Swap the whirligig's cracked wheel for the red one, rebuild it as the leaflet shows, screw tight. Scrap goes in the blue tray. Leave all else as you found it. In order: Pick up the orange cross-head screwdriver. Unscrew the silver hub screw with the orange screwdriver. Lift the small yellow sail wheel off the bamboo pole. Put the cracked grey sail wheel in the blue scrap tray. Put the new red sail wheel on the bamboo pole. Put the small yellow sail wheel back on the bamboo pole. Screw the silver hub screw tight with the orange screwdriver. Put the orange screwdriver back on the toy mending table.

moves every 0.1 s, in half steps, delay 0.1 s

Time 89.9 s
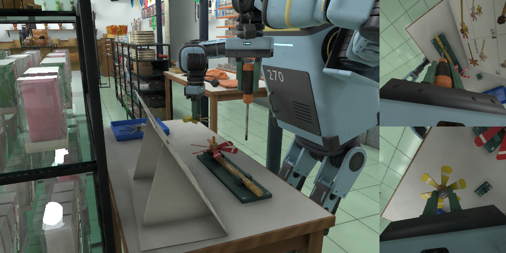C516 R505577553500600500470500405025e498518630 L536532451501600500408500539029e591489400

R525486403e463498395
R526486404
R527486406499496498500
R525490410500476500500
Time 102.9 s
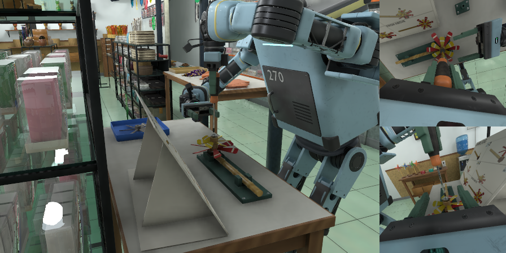C516 R513566518534500406406500466070e526560640 L517543505500600500498500600029e548488436

L502500496503390501500
L502502496501390502500e507476500
L501502495501388502500
L503504498503396501500
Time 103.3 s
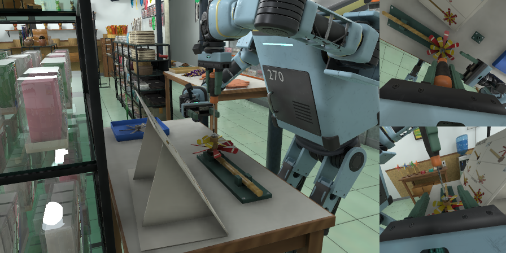C516 R513566518534500406406500466070e526560640 L517543505500600500423500564029e549484436

L502512499501436502500
L499516498500484500500
L498512501499530498500
L498508501499558498500e496512500
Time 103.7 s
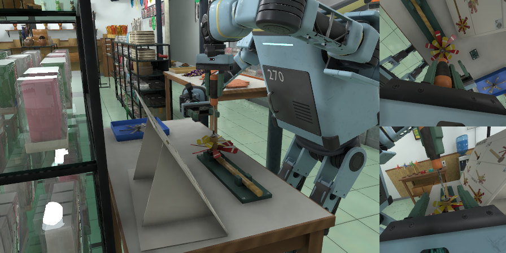C516 R514566518534500406406500466070e526560640 L517545505500600500413500549029e549484436

L498508501500544500500e498504501
L500508500e499506498
Le499506498
L500508500500502500500
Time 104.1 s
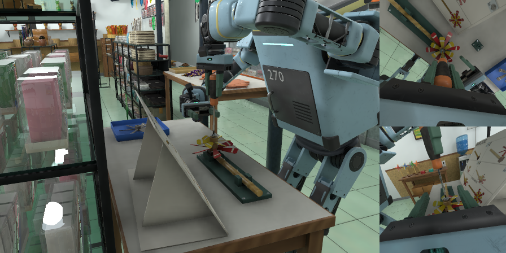C516 R514566518534500406406500466070e526560640 L517545505500600500424500565029e549485436

L500508500500510500500
L498506501499548498500
L498506504499588498500
L498506504499604498500
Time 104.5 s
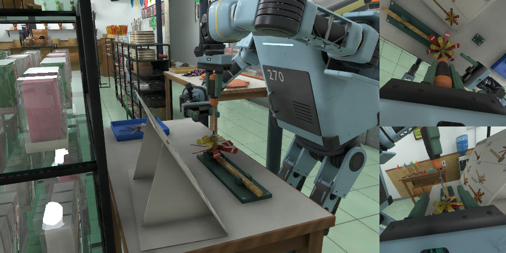C516 R513566518534500406406500466070e526560640 L517545505500600500450500587029e548487436

L500506504499608498500e494518501
L500506504499610498500
L500506504499610498500
L502506503499610498500e496518500
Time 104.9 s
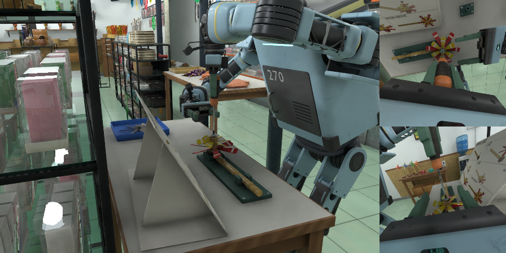C516 R514566518534500406406500466070e526560640 L517545506500600499529501596029e547491436

L503506505499610498500
L503506505499610498500
L504506502499610498500
L504504502501610497500e500514496
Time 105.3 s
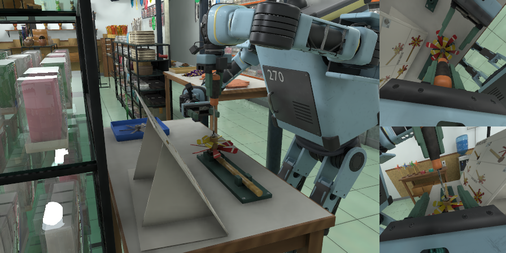C516 R513566518534500406406500466070e526560640 L518545506499600499590501544029e546494437

L504504502501610497500
L505504501499610498500
L504504500499610498500
L504504500499610498500e500514496
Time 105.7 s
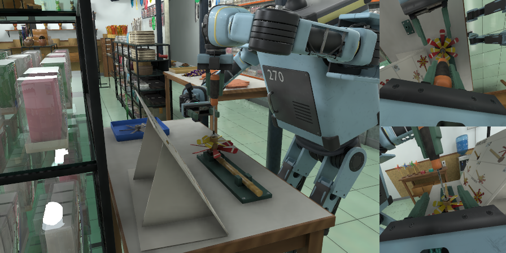C516 R513566518534500406406500466070e526560640 L518545506499600499593501464029e546497436

L503504498499610498500
L503504498499610498500
L501504497499610498500
L501504497498610497500e501510497
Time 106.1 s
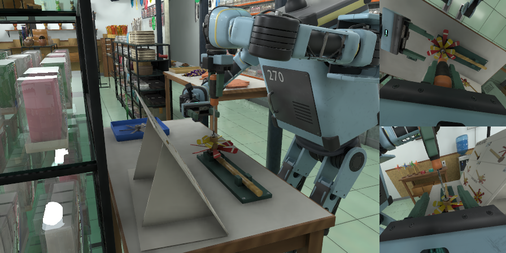C516 R513566518534500406406500466070e526560640 L519545506499600500536500407029e546500436

L501504497499610498500
L501504497499610498500
L499502498499600498500
L499494498499558498500
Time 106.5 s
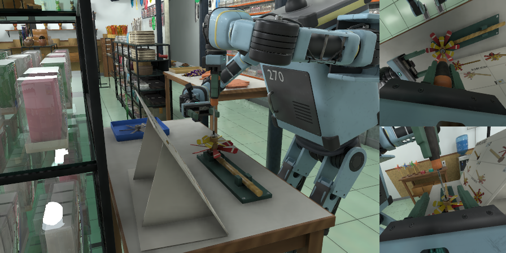C516 R513566518534500406406500466070e526560640 L519545505500600500459499409029e546502435

L500484500500512500500
L500484500501488502500
L499492503503476501500
L501498502502442499500e502488499
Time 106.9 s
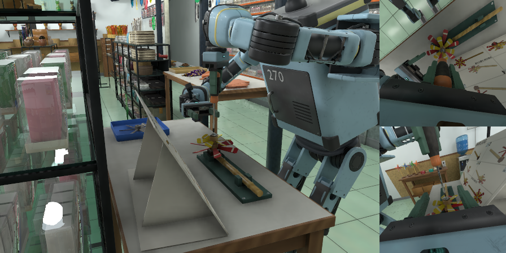C516 R513566518534500406406500466070e526560640 L519543505500600500462500408029e546501435

L502500503502406499500
L500500504501392502500
L499500503501390502500e501484502
L499500503501390502500
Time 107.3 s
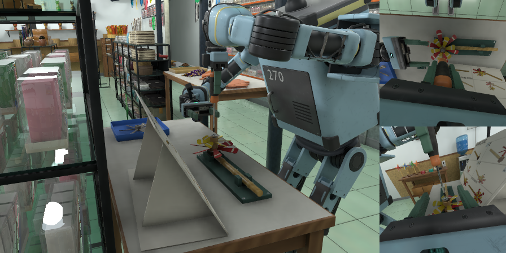C516 R513566518534500406406500466070e526560640 L519543506500600500537500407029e546498436

L498500504503388501500
L498500504503388501500e500486504
L497500502502388499500
L496498500500388500500e502480503
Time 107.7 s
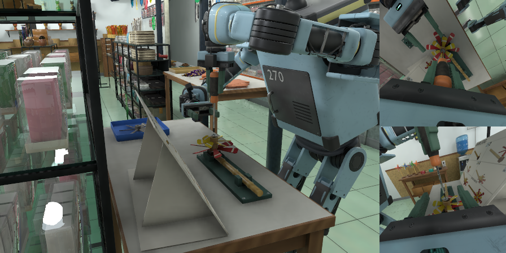C516 R513566518534500406406500466070e526560640 L518543506500600500595500467029e546495436

L497500499501390502500
L497500499501390502500e504480500
L496500498503388501500
L497498499503388501500
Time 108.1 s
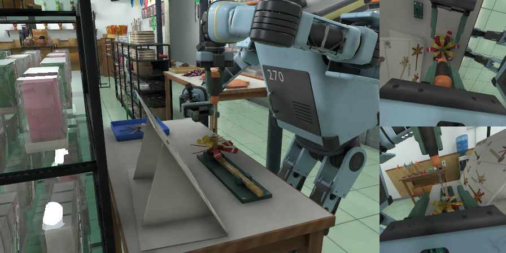C516 R513566518534500406406500466070e526560640 L517543506500600500587500550029e547491436

L496500498501388502500e504482500
L496500498501390502500
L498500497503390501500e507476500
L500500496503388501500
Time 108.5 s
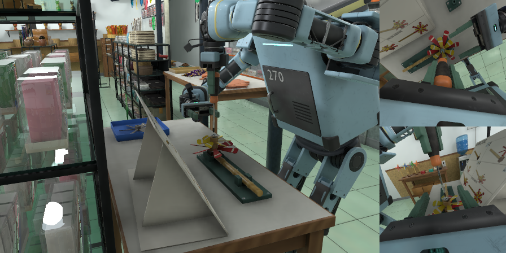C516 R513566518534500406406500466070e526560640 L517543506500600500520500598029e548486437

L500498496501388502500
L502500496501390502500
L502500496501390502500e506478503
L502502496501388502500
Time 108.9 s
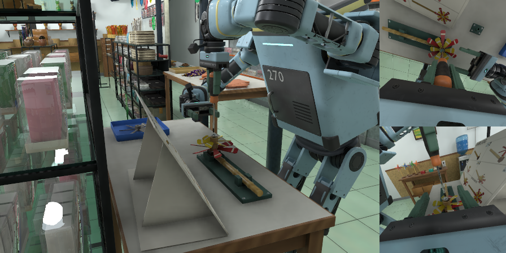C516 R513566518534500406406500466070e526560640 L517543505500600500439500579029e549482437

L502506496503396501500e509478500
L502512499503436501500
L500516500500484500500
L498510501500530500500
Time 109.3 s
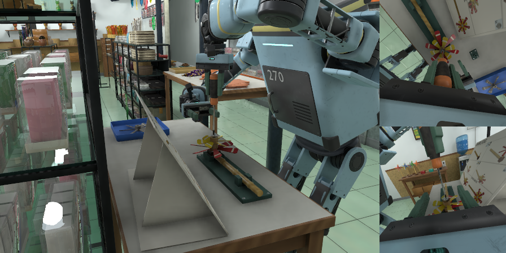C516 R513566518534500406406500466070e526560640 L518545505500600500409500542029e550480437

L497506499500558500500
L497506499500544500500
hold
hold
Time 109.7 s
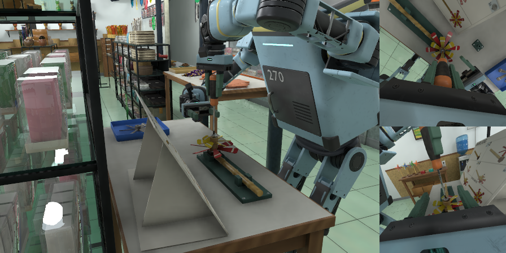C516 R513566518534500406406500466070e526560640 L517545505500600501424500565029e550482436

L500506500498502501500
hold
L500506500500508500500
L498506501500546500500
